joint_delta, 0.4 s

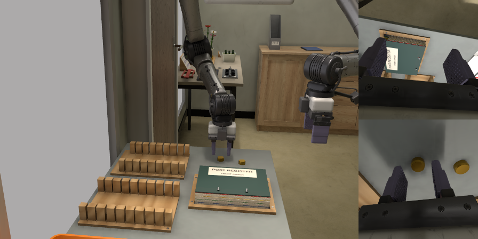R joints -28 -7 -18 93 -16 -69 19, 166 -74 39, 0 0 -100, 0 100 0, 42. L joints 28 30 -52 98 40 -93 -43, 446 171 226, 0 0 -100, 100 -3 0, 94. Torso joints 600. Camera 1449 -102 593, -94 -9 -32, -10 100 0

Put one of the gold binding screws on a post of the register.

R521501507439505542508500
